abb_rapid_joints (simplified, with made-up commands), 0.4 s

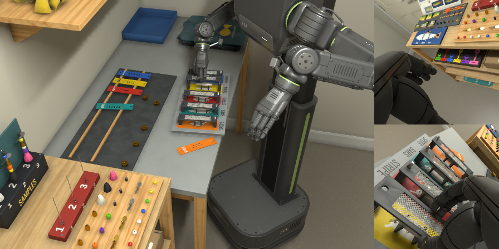R joints -60 29 17 131 66 -50 -62, 176 -256 896, 1 2 -100, 61 79 2, 33, tips 13 16 104, 20 62 105, 6 62 106, -8 36 47, -18 35 43. L joints 117 104 -102 136 -109 77 -137, 380 390 1207, 0 0 -100, -99 -17 0, 81, tips 13 10 103, 18 -89 104, 3 -90 105, -11 -90 102, -24 -88 86. Torso joints 873. Base. Camera 958 1016 1963, -35 -65 -67, -87 49 -2
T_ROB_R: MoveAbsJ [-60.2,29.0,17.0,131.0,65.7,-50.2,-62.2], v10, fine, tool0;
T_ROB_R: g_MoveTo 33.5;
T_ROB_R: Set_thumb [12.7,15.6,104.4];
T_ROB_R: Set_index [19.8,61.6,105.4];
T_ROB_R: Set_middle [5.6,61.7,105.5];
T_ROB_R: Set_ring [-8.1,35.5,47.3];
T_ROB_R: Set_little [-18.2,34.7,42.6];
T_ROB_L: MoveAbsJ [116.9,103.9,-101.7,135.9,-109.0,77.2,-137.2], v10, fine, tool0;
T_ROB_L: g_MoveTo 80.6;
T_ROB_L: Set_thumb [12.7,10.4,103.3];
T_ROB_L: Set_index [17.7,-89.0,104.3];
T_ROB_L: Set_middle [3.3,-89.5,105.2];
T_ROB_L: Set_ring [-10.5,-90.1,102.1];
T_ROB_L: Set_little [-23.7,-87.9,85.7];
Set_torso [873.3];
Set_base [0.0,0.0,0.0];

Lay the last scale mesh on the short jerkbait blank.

T_ROB_R: MoveAbsJ [-59.2,29.1,15.7,129.4,65.6,-49.7,-63.3], v20, fine, tool0;
T_ROB_R: g_MoveTo 18.7;
T_ROB_R: Set_thumb [13.5,27.5,102.4];
T_ROB_R: Set_index [19.1,54.9,104.3];
T_ROB_R: Set_middle [5.3,56.1,104.2];
T_ROB_R: Set_ring [-8.3,34.8,48.0];
T_ROB_R: Set_little [-17.9,34.7,42.6];
Set_base [0.1,0.3,0.0];
